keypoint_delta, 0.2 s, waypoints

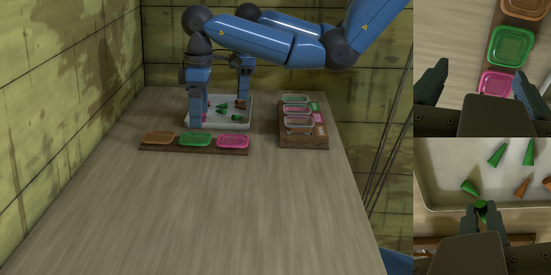R 103 444 1424, -4 100 0, -3 0 100, 16. L -21 413 1158, 0 100 0, 12 0 99, 94. Base. Camera 520, 0 38 93, 100 1 0

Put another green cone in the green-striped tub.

R552494508492499506495498497 L500500500 B500500500
